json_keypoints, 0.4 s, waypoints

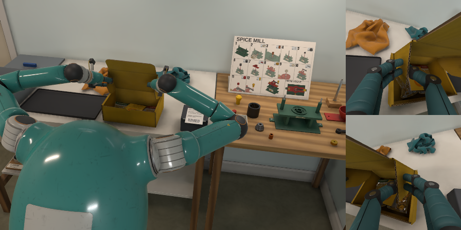R 587 -112 972, 77 31 -55, 20 -95 -25, 0, tips 0 -10 146, 12 7 147, -12 7 146. L 592 117 970, 77 -29 -57, -16 -95 26, 0, tips 0 9 146, 12 -8 146, -12 -8 146. Base. Camera -647 -346 1702, 81 11 -57, 15 -99 3
{"right": {"points": [494.5, -148.9, 1038.1, 585.4, -102.3, 974.4, 589.4, -121.2, 969.4], "thumb": [0.0, -10.3, 145.8], "index": [11.5, 6.6, 146.7], "middle": [-11.5, 6.6, 146.0]}, "left": {"points": [499.5, 151.3, 1038.4, 590.1, 107.4, 972.5, 593.4, 126.4, 967.3], "thumb": [0.0, 9.0, 145.7], "index": [11.5, -7.6, 146.5], "middle": [-11.5, -8.0, 146.2]}, "base": [0.0, 0.0, 0.000]}

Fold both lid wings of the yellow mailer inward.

{"right": {"points": [472.4, -163.6, 993.9, 567.9, -105.4, 948.8, 576.3, -126.6, 945.1], "thumb": [0.0, -12.4, 146.0], "index": [11.5, 9.2, 146.6], "middle": [-11.5, 9.3, 146.0]}, "left": {"points": [473.0, 160.9, 990.5, 572.6, 108.3, 947.8, 578.5, 127.0, 943.6], "thumb": [0.0, 1.9, 142.2], "index": [11.5, -3.4, 144.9], "middle": [-11.5, -3.0, 144.2]}}
